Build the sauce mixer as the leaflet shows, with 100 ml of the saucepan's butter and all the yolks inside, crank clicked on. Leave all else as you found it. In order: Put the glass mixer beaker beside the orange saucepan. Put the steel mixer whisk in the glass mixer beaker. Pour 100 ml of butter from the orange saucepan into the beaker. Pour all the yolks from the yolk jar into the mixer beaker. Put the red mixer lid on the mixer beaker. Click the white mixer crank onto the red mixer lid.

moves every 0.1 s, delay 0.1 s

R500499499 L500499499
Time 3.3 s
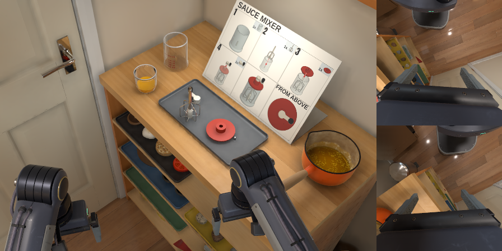C550 R530732366500600500403500477110e563693298 L436718348500600500403500477110e425692278

R500498499 L500498499
R500494499e500495500 L500495499e500495500
R500489499e500489500 L500489499e500489500
R500484499e500483500 L500483499e500483500
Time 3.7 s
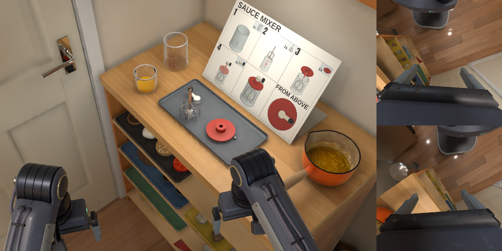C550 R530730366500600500403500477110e563691298 L435715348500600500403500477110e425690278

R500480499e500480500 L500479499e500480500
R500475499e499479501 L500476499e501479501
R500472499e499479502 L500473499e505478501
R500474499e499479502 L500474499e505477500
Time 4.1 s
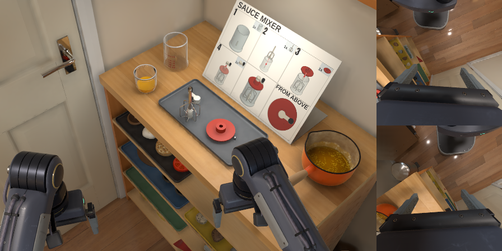C550 R530719366500600500403500477110e563682298 L435705348500600500403500477110e426681279

R500477499e500478501 L500477498e501478500
R500478498e500478500 L500478498e498479500
R500478499e500478500 L499478499e498479500
R500478499e500478500 L500478499e500478501
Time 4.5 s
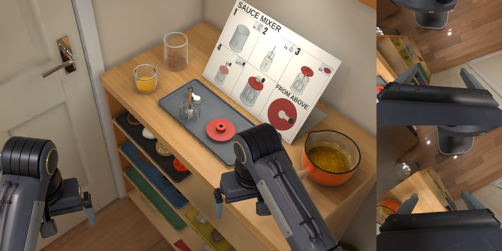C550 R531710366500600500403500477110e563672298 L435695348500600500403500477110e426671279

R499478499e500479500 L500478499e501479500
R500477499e500478500 L500477499e502478500
R500477499e500478500 L500477499e501478500
R500478498e500478500 L500478499e499479500
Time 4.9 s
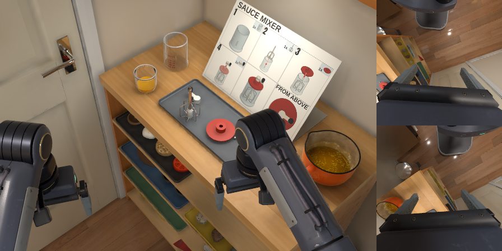C550 R531700366500600500403500477110e563663298 L436686348500600500403500477110e426662279

R500478498e500478500 L500478499e498479500
R500477499e500478501 L500477498e501478500
R500476499e499478501 L500476498e501478500
R500477499e499478500 L500477499e499478501
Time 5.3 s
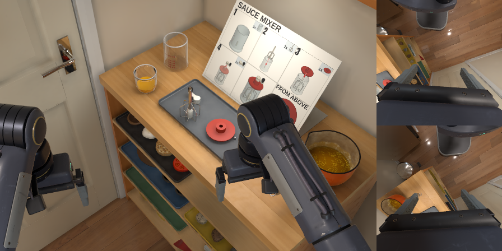C550 R531691366500600500403500477110e563653298 L436676348500600500403500477110e426652278

R500479499e500479500 L500479499e498480501
R500478499e500479501 L500478499e500479500
R500478499e500478500 L500479499e497479501
R500482498e500478499 L500483499e496479499
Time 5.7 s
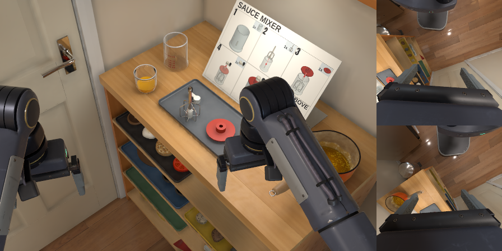C550 R531681366500600500403500477110e563644298 L436667348500600500403500477110e425643279

R499488498e501483499 L499488498e498483498
R500493499e500491500 L500492498e500491499
hold
hold
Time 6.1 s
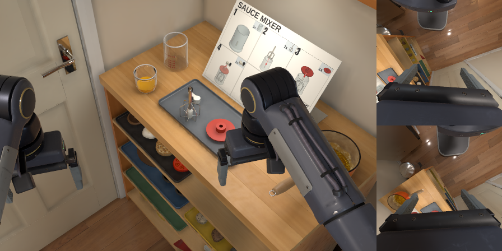C550 R531678366500600500403500477110e563639297 L436664348500600500403500477110e425638278

hold
hold
B502501497
B507505490
B514510479
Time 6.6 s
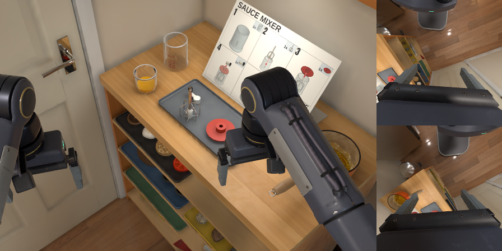C550 R531678366500600500403500478110e563639298 L436664349500600500403500477110e424638280

B521515467
B528519457
B535524446
B540527439
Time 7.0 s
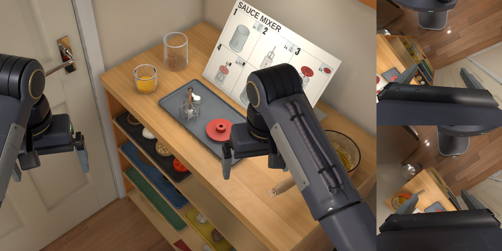C550 R534678370500600500401500488110e557639299 L438664363500600500401500488110e418638298

B544530433
B548532427
B552533421
B552533422
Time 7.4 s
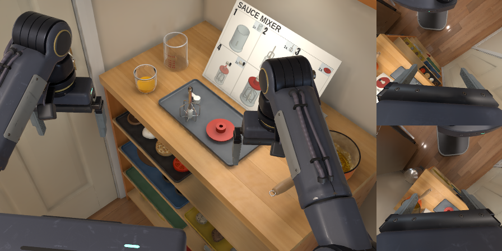C550 R540678376500600500400500509110e549639301 L445664389500600500400500509110e412638331

B552534421
B551533423
B550532424
B546530431
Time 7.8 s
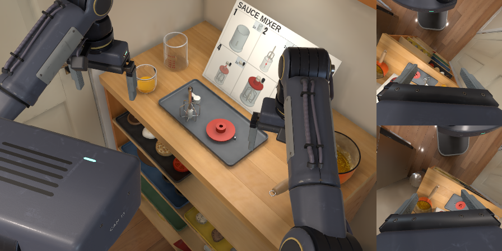C550 R549678381500600500405500532110e540639306 L459664417500600500405500532110e414638367

B541527437
B536524445
B529520455
B523516464
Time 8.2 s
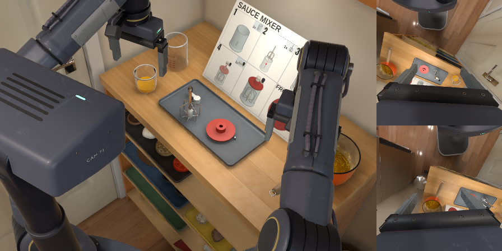C550 R557678384500600500413500549110e535639311 L475664435500600500412500548110e420638392

B515511477
B508506488
hold
hold
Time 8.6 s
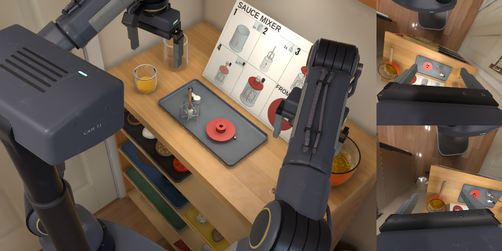C550 R560678384500600500416500554110e533639312 L481664440500600500416500554110e423638398

hold
hold
hold
hold
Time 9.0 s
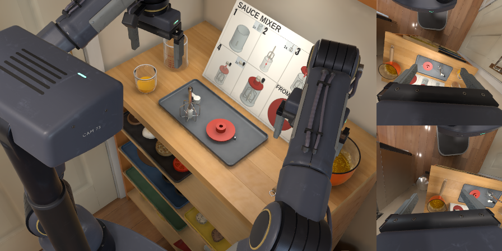C550 R560678384500600500416500554110e534639313 L481664440500600500415500553110e423638398

hold
L499503505501500499500
L499508512503500498500
L498514522505500497500
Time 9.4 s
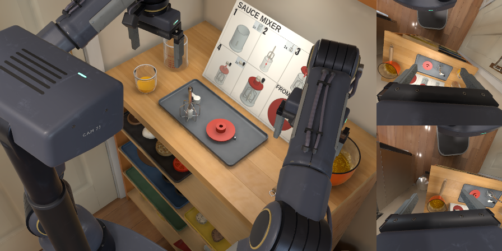C550 R560678384500600500416500554110e534639313 L481666442501600502416500553110e422638399

L497518531506500496500
L497522541508501494500
L498524548510501493500
L498524550510501493500
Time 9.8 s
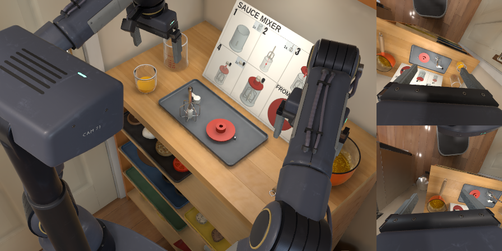C550 R560678384500600500416500554110e534639313 L480675459509599513416501554110e420639401

L497524552510501493500
L497522551510500493500
L497522551511500493500
L498522552511501493500
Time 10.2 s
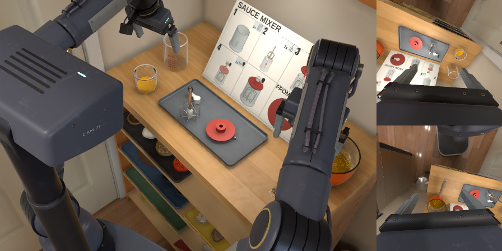C550 R560678384500600500416500554110e533639313 L479685482518595527416501555110e420641406

L498521551511501493500
L498521552511500493500
L498522552510500493500
L498522551510501493500
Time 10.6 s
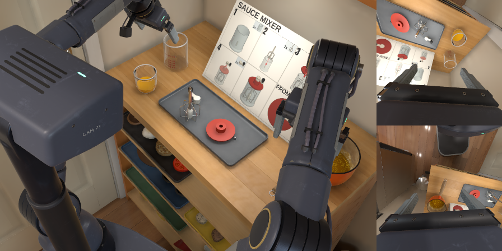C550 R560678384500600500416500554110e533639313 L479695504527588540417501556110e421645414

L498522550511501493500
L498526548511500493500
L499530543511500493500
L499536538511501493500
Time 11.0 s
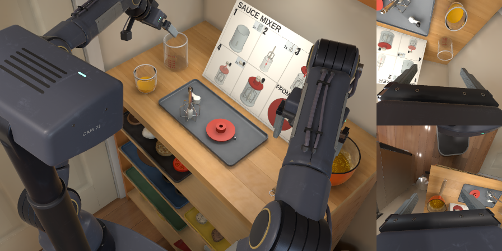C550 R560678384500600500416500554110e533639313 L478707525536578552418500557110e422653424

L499539532510501493500
L501542529509501493500
L504542525508500494500
L507539522506500496500
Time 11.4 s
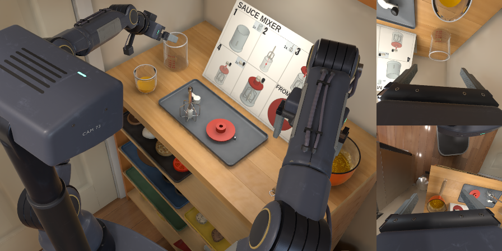C550 R560678384500600500416500554110e533639313 L478725538543567561418500558110e421662434

L509535519
L509526514502500499500
L506517508501500499500
L504508503
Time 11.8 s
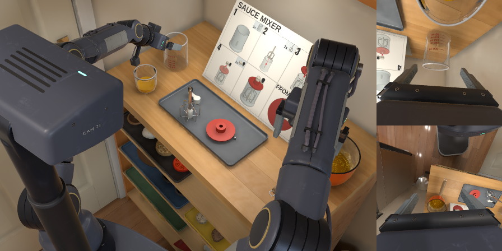C550 R560678384500600500416500554110e533639313 L481737545544564562418500558110e423672442

hold
hold
L500499499
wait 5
L499498498
hold
